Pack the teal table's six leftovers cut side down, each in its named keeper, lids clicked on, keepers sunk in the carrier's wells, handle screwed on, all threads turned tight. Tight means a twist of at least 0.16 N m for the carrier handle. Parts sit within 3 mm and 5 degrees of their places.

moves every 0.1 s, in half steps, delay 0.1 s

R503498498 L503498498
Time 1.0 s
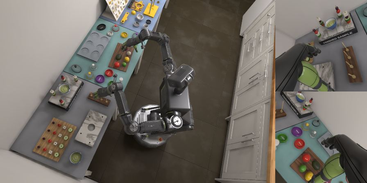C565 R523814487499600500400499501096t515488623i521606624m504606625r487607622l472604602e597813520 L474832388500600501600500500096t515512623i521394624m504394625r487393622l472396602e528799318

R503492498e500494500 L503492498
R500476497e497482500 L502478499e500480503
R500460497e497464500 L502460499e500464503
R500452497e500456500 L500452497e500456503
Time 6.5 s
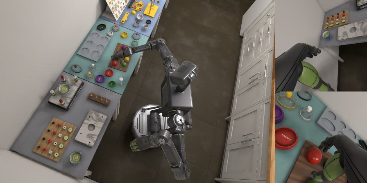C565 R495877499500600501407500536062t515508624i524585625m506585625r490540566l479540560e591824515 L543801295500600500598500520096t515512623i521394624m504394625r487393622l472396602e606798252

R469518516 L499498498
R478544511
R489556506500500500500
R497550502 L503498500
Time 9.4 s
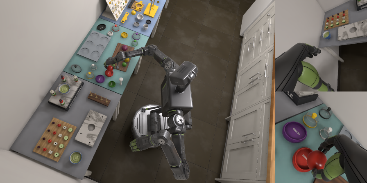C565 R478878477501600500401501512048t515515625i523578625m506578625r490541557l478542552e573835504 L542801295500600500598500520096t515512623i521394624m504394625r487393622l472396602e606798252

R500500493500498503500
hold
Rr500502499
hold
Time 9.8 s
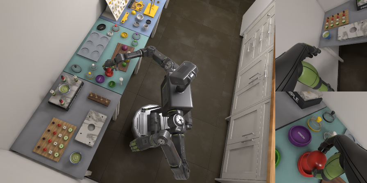C565 R478878475500600500401500510048t515515625i523578625m506578625r490542556l478541551e573836504 L543801295500600500598500520096t515512623i521394624m504394625r487393622l472396602e606798252

hold
R502508499
R503518500500500497500
R503530500
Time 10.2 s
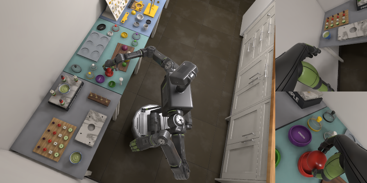C565 R478880475501600500401501510048t515515625i523578625m506578625r490543556l478541551e573837503 L543801295500600500598500520096t515512623i521394624m504394625r487393622l472396602e606798252

R501536502500500500500
R503532500
R503522500
R503510500
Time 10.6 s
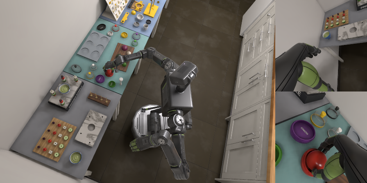C565 R478887475501600500401501510048t515515625i523578625m506578625r490543556l478541551e573839502 L542801295500600500598500520096t515512623i521394624m504394625r487393622l472396602e606798252

hold
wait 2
Rt500506500i500497500m500497500
Rt499500500i500499500m500499500
R500496500t500498500i500502500m500502500
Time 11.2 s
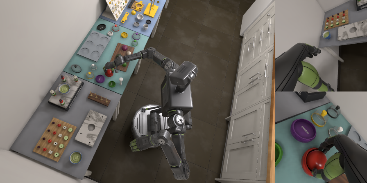C565 R478888475501600500401501510049t515514625i524579625m506579625r490543556l478541551e574839502 L543801295500600500598500520096t515512623i521394624m504394625r487393622l472396602e606798252

R500492500t500496500i500504500m500504500
R503478500t500495500i500505500m500505500r500499502l500499501
R509466506500498500500t500497500r500498504l500499504
R529462518500494500500r500497505l500499503
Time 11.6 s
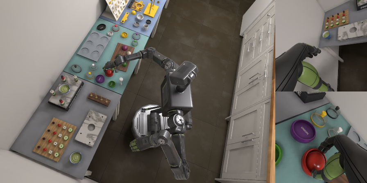C565 R478885475501600500401501510057t515510625i524582625m506582625r490543556l478541551e574838503 L542801295500600500598500520096t515512623i521394624m504394625r487393622l472396602e606798252

R549468535500490500500r500499506l501499505
R569474548500486500500
R579480555500484500500r500500502l500500503
R581482557498484501500r500500502l500500502
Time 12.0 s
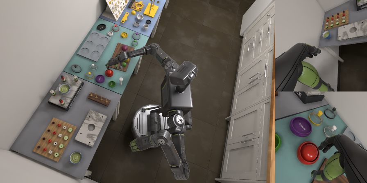C565 R489879483500600501400500502058t515510625i524583625m506583625r490541563l478540557e587827513 L543801295500600500598500520096t515512623i521394624m504394625r487393622l472396602e606798252

R581484557497484500500r500500502l500500502
R581486557499484498500
R579490555500484500500r500500502
R564498545500488500500
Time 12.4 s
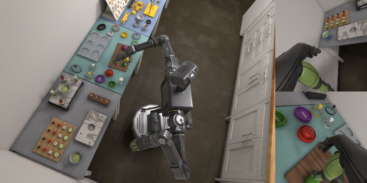C565 R507876496500600500401500489058t515510625i524583625m506583625r490541565l478540559e602804520 L543801295500600500598500520096t515512623i521394624m504394625r487393622l472396602e606798252

R544504532500494500500l501499501
R523504518
R508502507
hold
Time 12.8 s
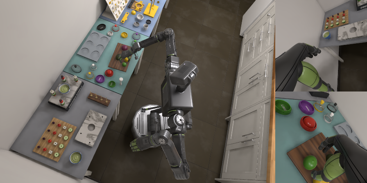C565 R515877502499600500401499485058t515510625i524583625m506583625r490541566l479539560e605795520 L543801295500600500598500520096t515512623i521394624m504394625r487393622l472396602e606798252

hold
R496510498t500504500i500496500m500496500
R495524496499498498500
R498540497
